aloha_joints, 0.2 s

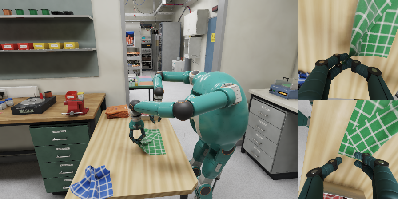R joints 83 59 -80 125 76 -78 63, 370 -137 86, 10 2 -100, 92 38 10, 30, tips 0 -24 146, 12 23 147, -12 23 147. L joints 87 45 -77 79 -90 81 -128, 533 146 95, -1 -1 -100, -100 0 1, 0, tips 0 2 141, 12 -7 144, -12 -2 143. Torso joints 480. Base. Camera 564 1052 668, -11 -94 -32, -99 12 -2
[1.517, 0.792, -1.352, 1.381, -1.569, 1.420, -2.242, 0.00, 0.000, 0.002, 0.141, 0.012, -0.007, 0.144, -0.012, -0.002, 0.143, 1.442, 1.025, -1.397, 2.184, 1.327, -1.354, 1.103, 0.23, 0.000, -0.024, 0.146, 0.012, 0.023, 0.147, -0.012, 0.023, 0.147, 0.480, 0.000, 0.000, 0.000]

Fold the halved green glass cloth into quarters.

[1.513, 0.761, -1.358, 1.316, -1.598, 1.387, -2.250, 0.00, 0.000, -0.017, 0.128, 0.012, 0.013, 0.134, -0.012, 0.011, 0.135, 1.464, 1.021, -1.423, 2.171, 1.348, -1.332, 0.962, 0.23, 0.000, -0.024, 0.146, 0.012, 0.023, 0.147, -0.012, 0.022, 0.147, 0.480, 0.000, 0.000, 0.000]
